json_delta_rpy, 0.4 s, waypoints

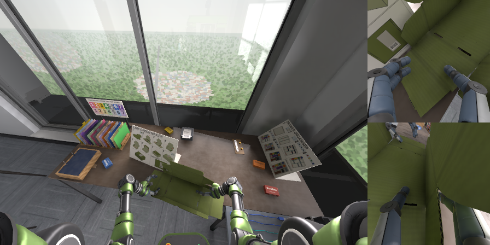R 448 -129 40, 49 79 -38, 85 -32 42, 47, tips 0 -51 153, 12 14 147, -12 13 147. L 466 190 33, 52 -53 -67, -85 -37 -37, 66, tips 0 40 145, 12 -44 147, -12 -44 147. Base. Camera 114 -2 974, 73 -2 -69, -2 -100 0

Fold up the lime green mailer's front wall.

{"right": {"position": {"x": -1.7, "y": 0.6, "z": -4.6}, "rotation": {"roll": -0.9, "pitch": -0.5, "yaw": 0.0}, "grip": 0.39, "thumb": {"thumb_x": 0.0, "thumb_y": -4.9, "thumb_z": -0.8}, "index": {"index_x": 0.0, "index_y": -6.3, "index_z": -2.3}, "middle": {"middle_x": 0.0, "middle_y": -0.1, "middle_z": -0.3}}, "left": {"position": {"x": -4.8, "y": -2.1, "z": 0.1}, "rotation": {"roll": 0.5, "pitch": 0.2, "yaw": -0.3}, "grip": 0.72, "thumb": {"thumb_x": 0.0, "thumb_y": 24.2, "thumb_z": -1.9}, "index": {"index_x": 0.0, "index_y": -0.3, "index_z": 0.0}, "middle": {"middle_x": 0.0, "middle_y": -0.3, "middle_z": 0.0}}, "base": {"forward": -0.1, "left": 0.0, "turn_left": 0.0}}
